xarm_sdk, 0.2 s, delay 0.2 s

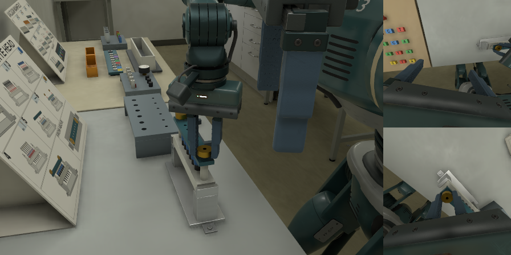R 341 106 148, 0 -1 -100, 98 -19 0, 26. L 273 351 341, 0 0 -100, 0 -100 0, 110. Base. Camera 325 633 458, 7 -89 -46, -100 -7 0
right.set_servo_cartesian([340.7, 105.7, 147.8, -179.8, 0.3, 79.0])
right.set_gripper_position(201)
left.set_servo_cartesian([272.7, 351.4, 341.4, 180.0, -0.1, 0.1])
left.set_gripper_position(850)
base.move(0.0, 0.0, 0.0)

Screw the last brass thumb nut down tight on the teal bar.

right.set_servo_cartesian([340.6, 105.7, 147.7, -179.9, 0.4, 35.1])
right.set_gripper_position(0)
left.set_servo_cartesian([272.6, 351.4, 341.4, 180.0, -0.1, 0.1])
